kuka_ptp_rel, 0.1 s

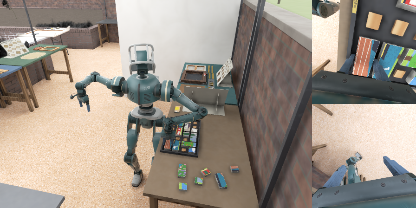R joints 90 122 -79 130 -82 99 -141, 198 -476 1044, -1 1 -100, -50 -87 0, 110. L joints 10 63 -36 134 54 -93 54, 282 266 848, 0 0 -100, 0 100 0, 54. Torso joints 427. Base. Camera 1584 477 1983, -84 -20 -50, -22 97 -1

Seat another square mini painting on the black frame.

L: PTP_REL {A1 0.15, A2 0.10, A3 0.16, A4 0.22, A5 0.29, A6 -0.22, A7 0.11}
L: GRIP(63.8)
